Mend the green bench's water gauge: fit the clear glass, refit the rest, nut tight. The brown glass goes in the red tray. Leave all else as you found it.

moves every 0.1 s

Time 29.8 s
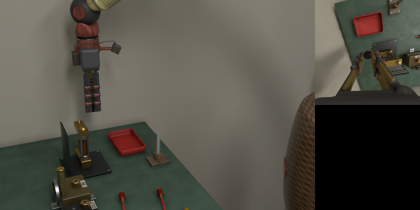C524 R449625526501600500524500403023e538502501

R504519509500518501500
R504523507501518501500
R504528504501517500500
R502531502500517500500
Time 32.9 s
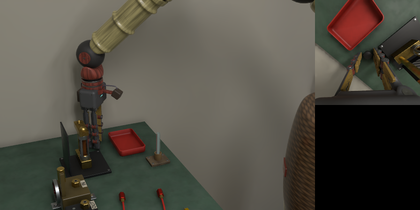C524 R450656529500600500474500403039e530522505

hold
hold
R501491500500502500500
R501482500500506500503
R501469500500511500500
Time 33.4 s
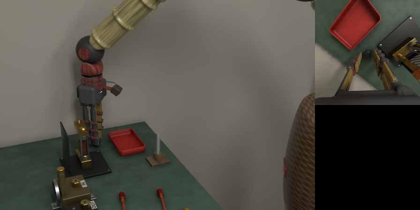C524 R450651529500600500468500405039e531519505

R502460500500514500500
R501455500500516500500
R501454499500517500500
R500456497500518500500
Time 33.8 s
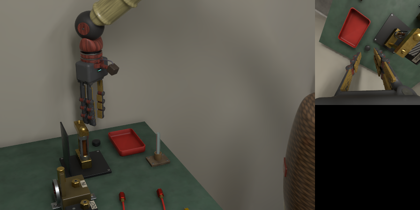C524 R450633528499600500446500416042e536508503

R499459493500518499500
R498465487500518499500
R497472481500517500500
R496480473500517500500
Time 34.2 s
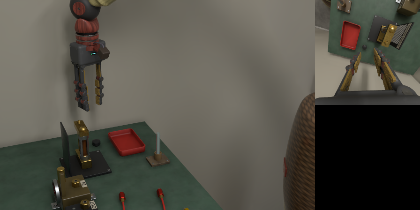C524 R448619522499600500426500433042e539500499

R495485467500517500500
R494489463500517499500
R494492462500517500500
R495495469500514500500
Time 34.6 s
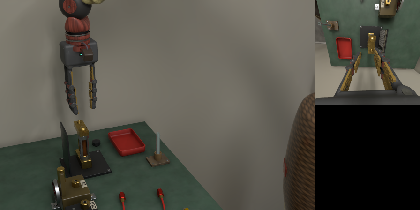C524 R445616506500600501411500454042e539497491

R498497478500510500500
R499503489499505500500
R500509496
R501507500
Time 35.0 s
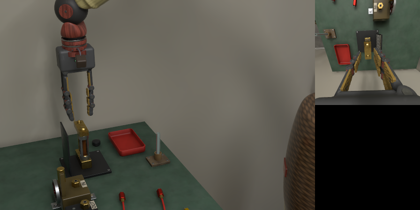C524 R444618501501600500408501460042e537499488

hold
hold
R502498500
hold
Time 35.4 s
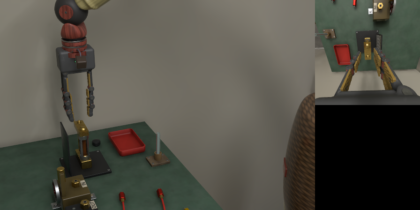C524 R444618501500600500409500460042e537499488

hold
R501499502
hold
hold
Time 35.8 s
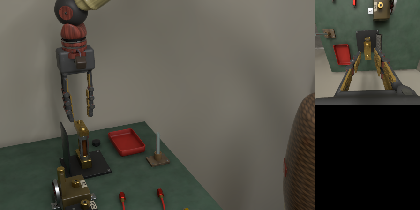C524 R444619501500600500409500460042e537499488

hold
R502505500
R502511500
R502515500
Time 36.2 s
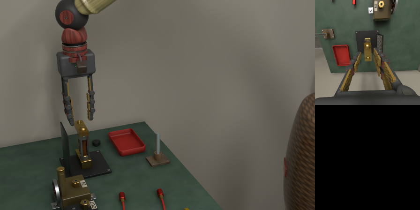C524 R444622501500600500409500460042e536501488

R501514500500500501478
R502512500
R502508501
R502503501
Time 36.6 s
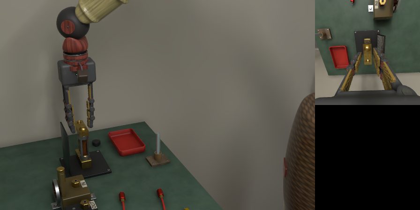C524 R444627501500600500409500460038e535503488

hold
hold
hold
hold
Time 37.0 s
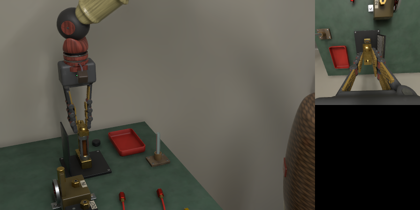C524 R444628501500600500409500460026e535503489

R501498501500500500492
hold
hold
hold
hold
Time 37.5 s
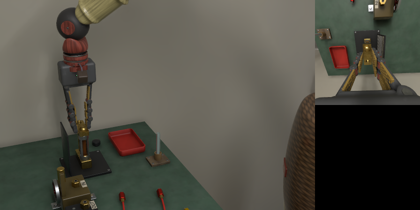C524 R444628501500600500409500460025e535503489

R501497501
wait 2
R501488501
R502479501
R504472500
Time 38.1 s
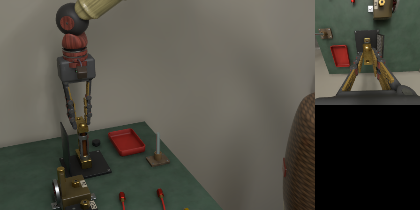C524 R444625501500600500409500459025e536501488

R509474500
R518486499
R527498497
R538505496
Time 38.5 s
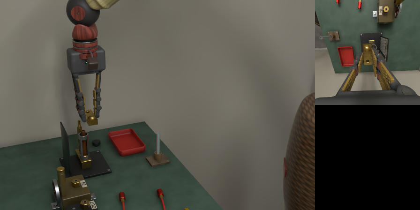C524 R453619500499600500409499460025e541494488

R546508495500500499500
R549512495
R545518496
R533529497
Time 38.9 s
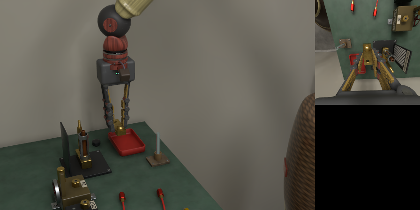C524 R472626498499600500409500460025e550486487

R521538498
R511544500
R504543501
R502533501
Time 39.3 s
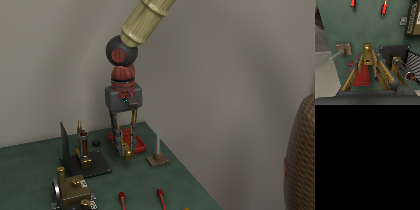C524 R476644498501600500409501460025e544495488

R502520500
R502508500
hold
hold
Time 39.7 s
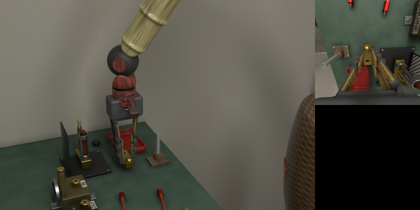C524 R476650497500600500409500460025e542499488

hold
R501506501
R501513501
R502513501
